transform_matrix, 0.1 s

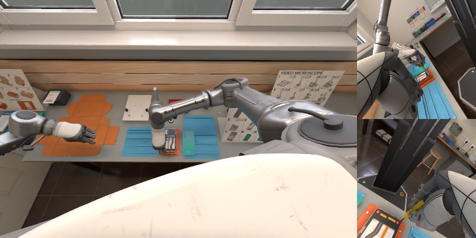R 364 -12 123, -2 0 -100, -95 33 2, 4, tips 17 42 133, 26 62 135, 7 62 135, -11 36 73. L 452 302 240, -9 -28 -95, 30 91 -30, 0, tips 23 -48 87, 19 -50 134, 6 -47 80, -11 -44 71. Base. Head -18 60. Camera 119 -19 837, 47 -16 -87, -31 -95 0
right matrix: -0.326 -0.945 -0.017 0.364 -0.945 0.326 -0.001 -0.012 0.006 0.016 -1.000 0.123; gripper: 0.004; thumb: 0.017 0.042 0.133; index: 0.026 0.062 0.135; middle: 0.007 0.062 0.135; ring: -0.011 0.036 0.073
left matrix: -0.950 0.297 -0.092 0.452 0.311 0.907 -0.285 0.302 -0.001 -0.299 -0.954 0.240; gripper: 0.000; thumb: 0.023 -0.048 0.087; index: 0.019 -0.050 0.134; middle: 0.006 -0.047 0.080; ring: -0.011 -0.044 0.071
base: 0.000 0.000 0.000
head: -0.315 1.046

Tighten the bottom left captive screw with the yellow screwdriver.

right matrix: 0.145 -0.989 -0.014 0.364 -0.989 -0.145 -0.029 -0.011 0.026 0.018 -0.999 0.123; gripper: 0.000; thumb: 0.021 0.061 0.125; index: 0.024 0.052 0.131; middle: 0.006 0.053 0.130
left matrix: -0.950 0.297 -0.091 0.452 0.311 0.906 -0.286 0.302 -0.002 -0.300 -0.954 0.240; index: 0.018 -0.051 0.134
head: -0.313 1.046
